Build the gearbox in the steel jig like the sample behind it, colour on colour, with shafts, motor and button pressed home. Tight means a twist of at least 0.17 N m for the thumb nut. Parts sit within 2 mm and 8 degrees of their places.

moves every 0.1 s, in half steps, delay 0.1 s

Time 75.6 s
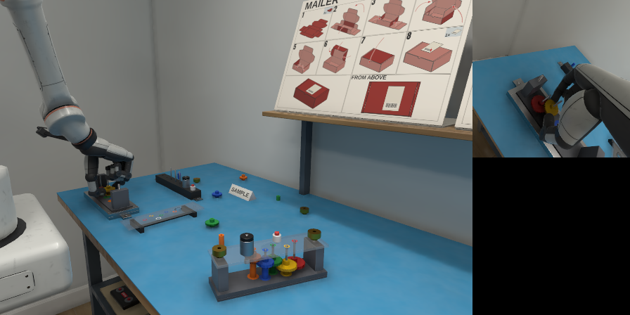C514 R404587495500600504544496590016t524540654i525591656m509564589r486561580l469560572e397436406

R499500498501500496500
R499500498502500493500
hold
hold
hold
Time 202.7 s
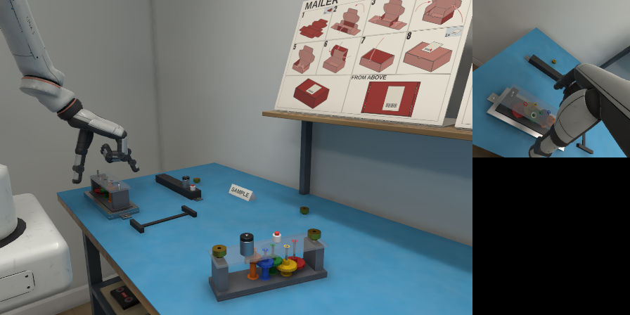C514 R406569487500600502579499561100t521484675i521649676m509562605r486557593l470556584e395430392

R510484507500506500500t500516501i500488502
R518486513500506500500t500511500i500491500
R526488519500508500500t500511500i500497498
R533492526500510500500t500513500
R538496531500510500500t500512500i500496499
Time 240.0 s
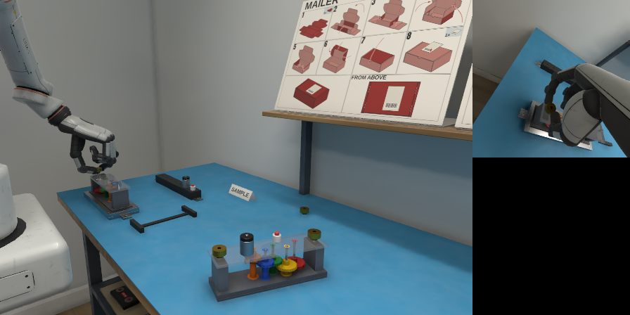C514 R392574505502600502588497548000t512551655i537580657m509563598r486559588l469558579e386440411

Rt511505497i494495496
Rt511506497i494494496
Rt510507496i494494496
Rt509508496i495493496
Rt508509496
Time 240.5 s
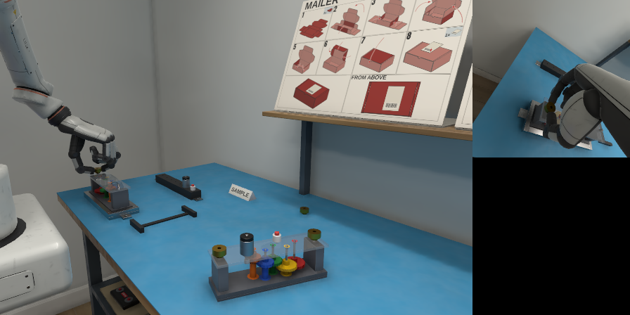C514 R392575504502600502588497548007t521546655i528584657m509563598r486559588l469558579e386440411

Rt503498500i499502500
Rt501496500i500505500
Rt499496500i501505500
Rt494499500i506502500
Rt488503500i511498500
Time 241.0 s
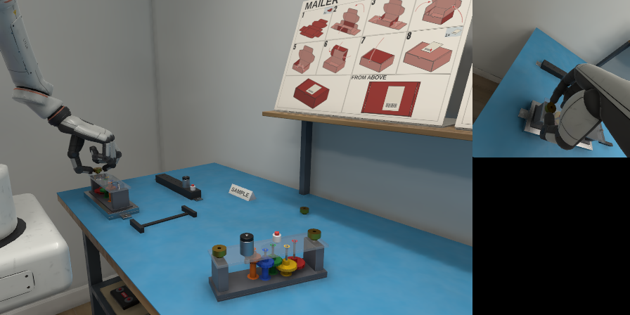C514 R392575505502600502588497548013t524542654i526589656m509563598r486559588l469558579e386440411

Rt486506500i514494500
Rt490507500i509494500
Rt497507499i502493499
Rt504509498i496491497
Rt507510498i494490497
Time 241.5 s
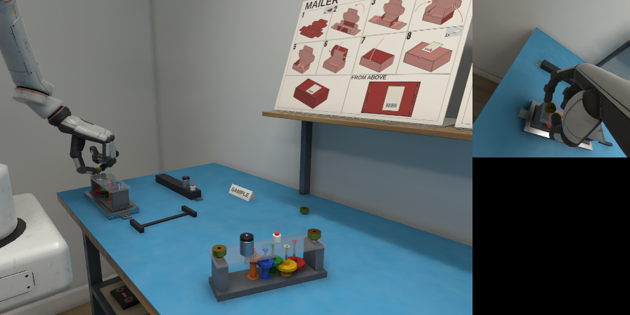C514 R392575505502600502588497548001t509550654i540581656m509563598r486559588l469558579e386440411

Rt508507499i495493497
Rt508506498i495494497
Rt509505497i495494496
Rt510505497i494494496
Rt511505497i494494496
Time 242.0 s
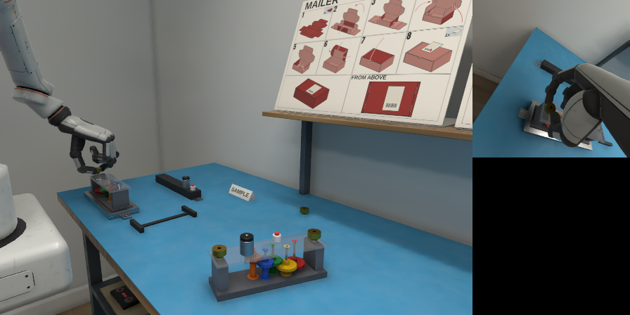C514 R392575504502600502588497548001t512550655i537581657m509563598r486559588l469558579e386440411

Rt511506497i494494496
Rt510507496i494494496
Rt510508496i495493496
hold
Rt504499500i498502500
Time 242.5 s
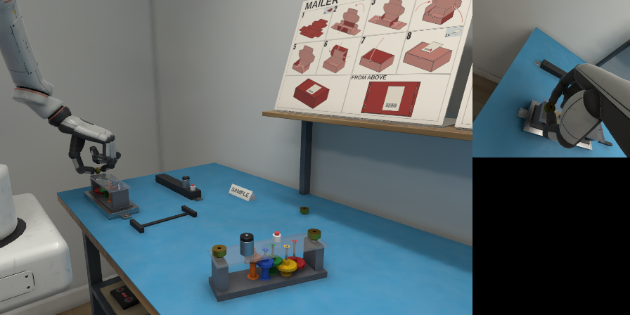C514 R392575504502600502588497548006t521546655i527584657m509563598r486559588l469558579e386440411

Rt502496500i499505500
Rt502495500i500505500
Rt498497500i504503500
Rt491501500i509499500
Rt486505500i513495500
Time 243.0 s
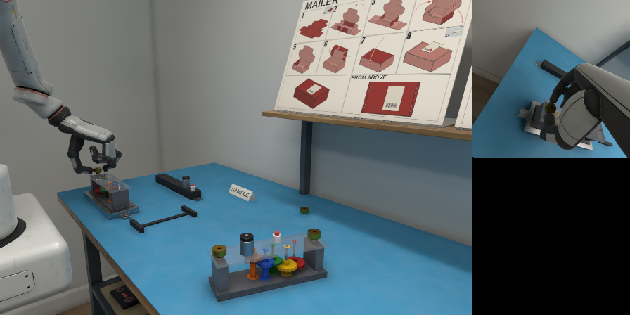C514 R392575505502600502588497548014t522541655i528589657m509563598r486559588l469558579e386440411

Rt487507500i511494500
Rt494507499i505494499
Rt502508498i499492498
Rt507510498i495490497
Rt508507499i494492497
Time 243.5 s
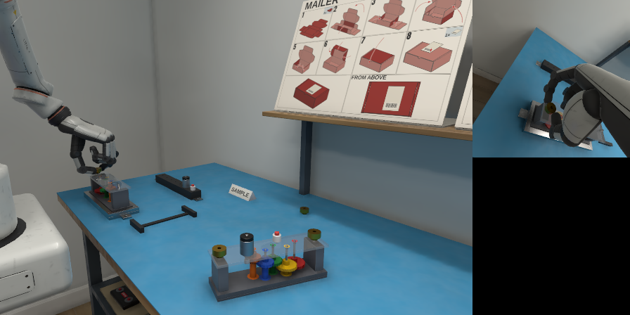C514 R392575505502600502588497548000t510551654i540580656m509563598r486559588l469558579e386440411

hold
Rt508506497i494494496
Rt509505497
Rt510505497i494494496
Rt511505497i494494496
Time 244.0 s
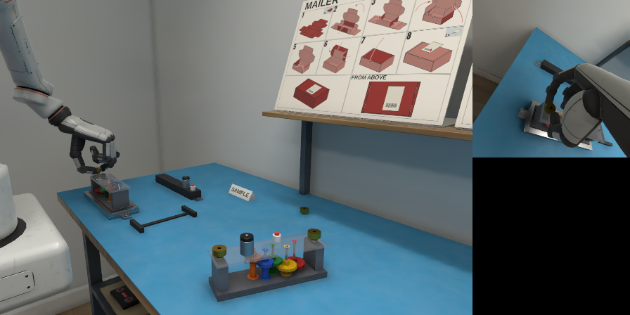C514 R392575504502600502588497548002t513550655i536582657m509563598r486559588l469558579e386440411

Rt511506497i494494496
Rt510507496i494493496
Rt509509496
Rt504500499i497501499
Rt502498500i499503500
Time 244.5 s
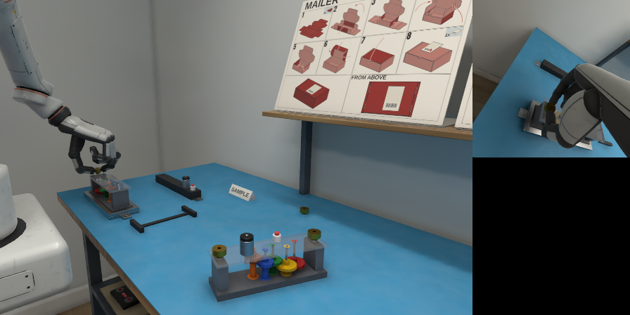C514 R392575504502600502588497548007t523546655i526584657m509563598r486559588l469558579e386440411

Rt501496500i500505500
R500500500t499497500i502503500
Rt493499500i507501500
Rt487503500i512497500
Rt486506500i513494500
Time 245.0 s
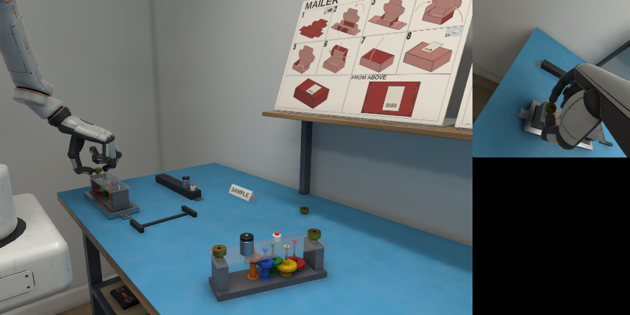C514 R392575505502600502588497548013t519542655i531589657m509563598r486559588l469558579e386440411

Rt491507499i508493499
Rt499508499i501492499
Rt505510498i495491497
Rt508510498i494491497
Rt508506499i495493497
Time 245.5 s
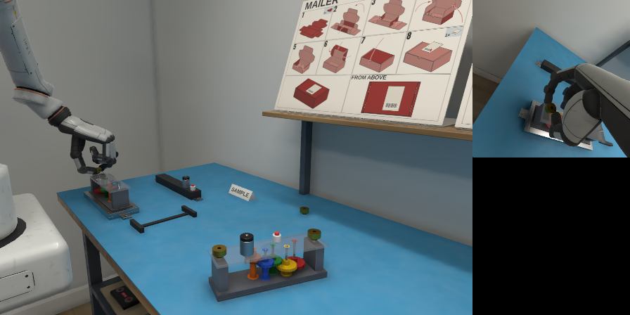C514 R392575505502600502588497548000t510552654i539580656m509563598r486559588l469558579e386440411

Rt508505498i495494497
Rt509505497i495494496
Rt509505497i494494496
Rt510505497i494494496
Rt510506497i493494496
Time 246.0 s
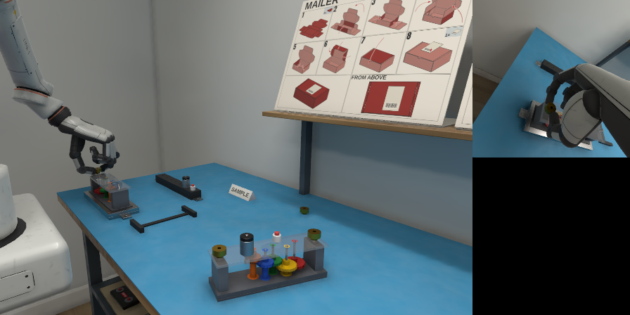C514 R392575504502600502588497548003t514549655i535582657m509563598r486559588l469558579e386440411

Rt510507496i494494496
Rt510508496i496493496
Ri498493496
Rt503499499i498502499
Rt501496500i499505500
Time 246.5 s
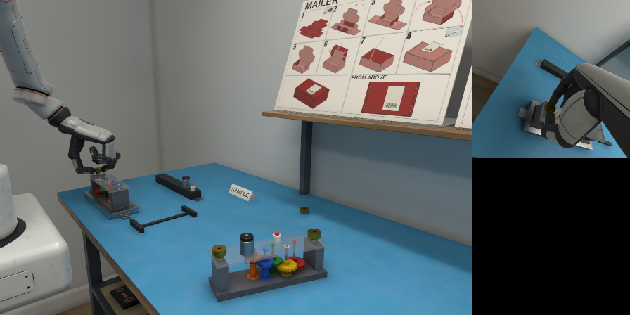C514 R392575504502600502588497548007t524545655i526584657m509563598r486559588l469558579e386440411

Ri500505500
Rt496498500i505503500
Rt489502500i511499500
Rt486505500i514495500
Rt488507500i511494500
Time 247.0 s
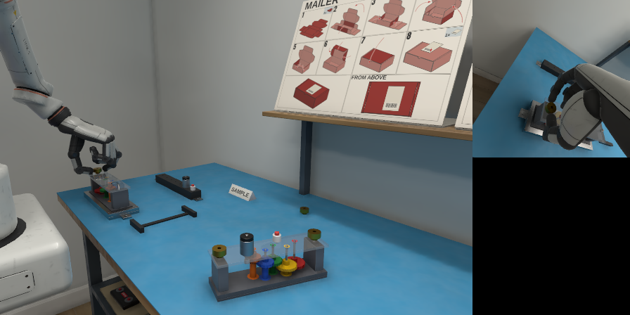C514 R392575505502600502588497548012t516543655i534588657m509563598r486559588l469558579e386440411

Rt496507499i504493499
Rt503509499i497491498
Rt507510498i494490497
Rt507507499i494492497
Rt507505498i495494497
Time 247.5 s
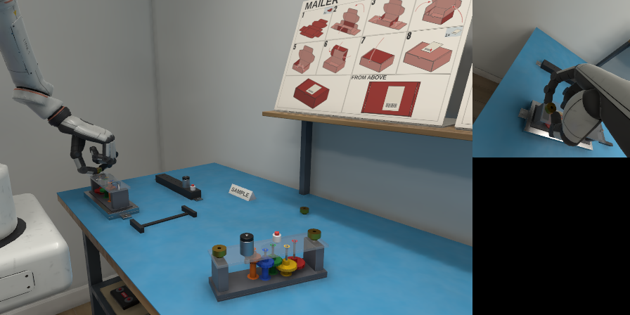C514 R392575505502600502588497548000t511552655i539579657m509563598r486559588l469558579e386440411

Rt508505497i495494496
Rt509505497i494494496
Rt510505497i494495496
Rt511506497i494494496
Rt510507497i494494496
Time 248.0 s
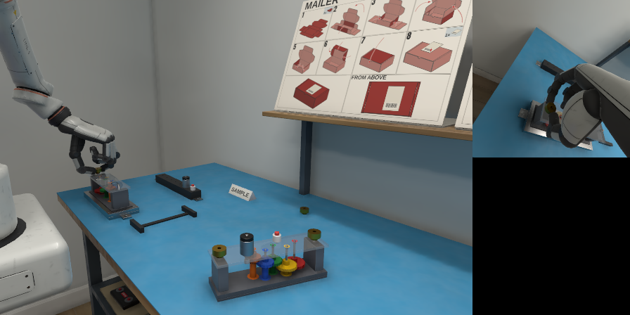C514 R392575505502600502588497548003t515548655i533583657m509563598r486559588l469558579e386440411

Rt510508496i495493496
Rt509509496i497493496
Rt505500499i498501499
Rt502497499i499503499
Rt501496500i499505500
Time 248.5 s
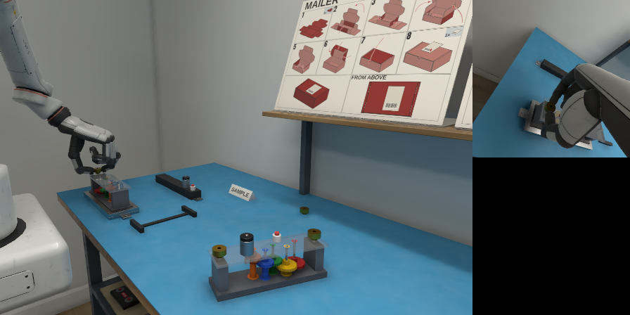C514 R392575504502600502588497548009t523545655i526586657m509563598r486559588l469558579e386440411

Rt498497500i502503500
Rt492500500i508500500
Rt486504500i513496500
Rt486507500i512494500
Rt493507500i507494500
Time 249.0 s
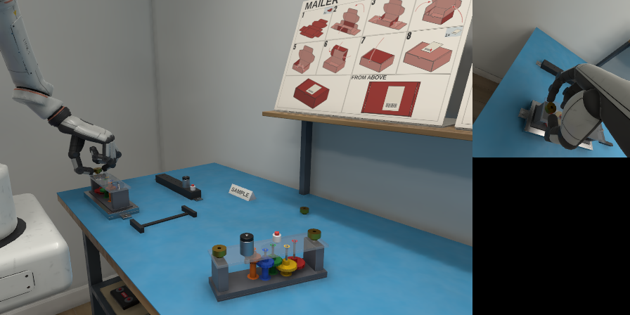C514 R392575505502600502588497548010t513544655i537587657m509563598r486559588l469558579e386440411

Rt501508499i500492498
Rt506510498i495490497
Rt507510497i494491496
Rt508506498i495493497
Ri495494497
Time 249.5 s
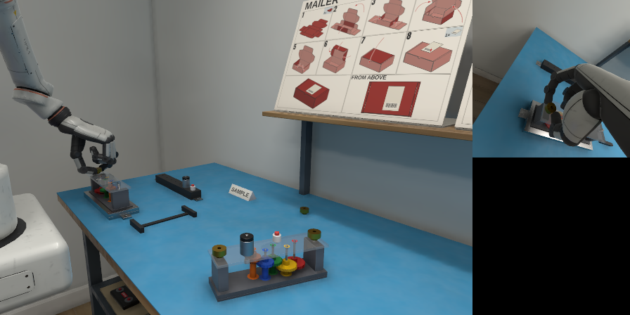C514 R392575505502600502588497548000t510552654i539580657m509563598r486559588l469558579e386440411

Rt509505497i494494496
Rt510505497i494494496
Rt511505497i494494496
Rt511506497i494494496
Rt511507496i494493496
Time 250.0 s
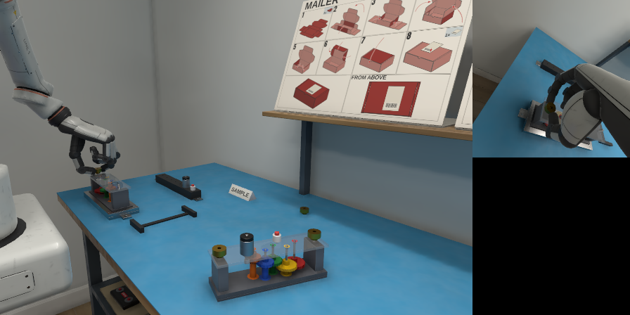C514 R392575504502600502588497548004t516547655i533583657m509563598r486559588l469558579e386440411

Rt509508496i495493496
Rt508509496
Rt503498500i499503500
Rt501495500i500505500
Rt499496500i501505500
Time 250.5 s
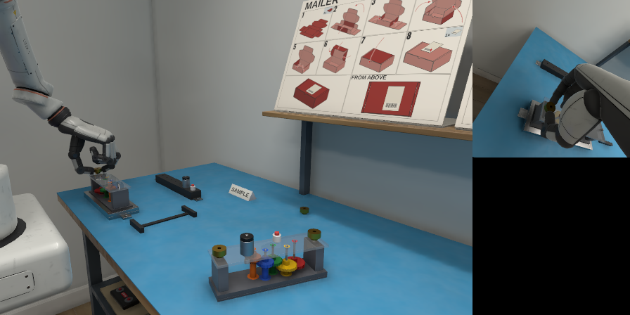C514 R392575504502600502588497548009t524544655i525586657m509563598r486559588l469558579e386440411

Rt494499500i506502500
Rt488503500i511498500
Rt486506500i513494500
Rt490507499i509493499
Rt498507499i503493499
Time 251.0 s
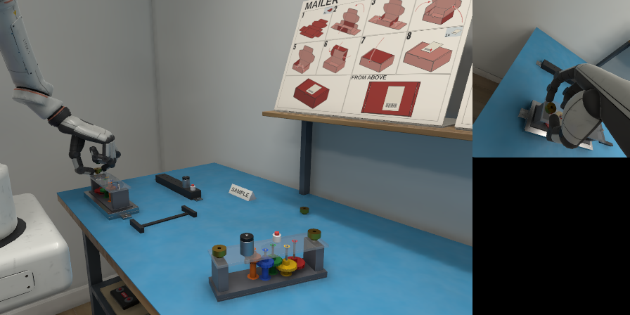C514 R392575505502600502588497548007t510546655i539585657m509563598r486559588l469558579e386440411

Rt504509498i496492497
Rt507510498i494490497
Rt508507499i495492497
Ri495493497
Rt508505498i494494496
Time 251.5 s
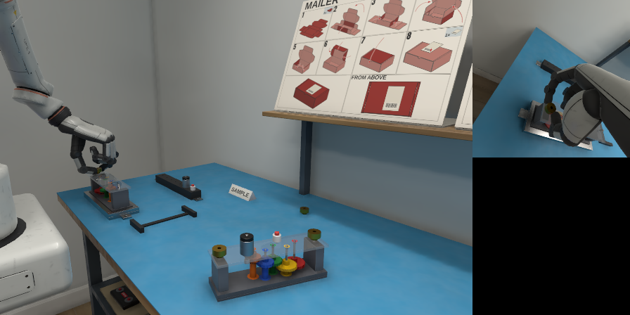C514 R392575505502600502588497548000t511552655i539580657m509563598r486559588l469558579e386440411

Rt510505497i494494496
Rt511505496i494494495
Rt511505496i494494495
Rt511507496i494493495
Rt510508496i495492496
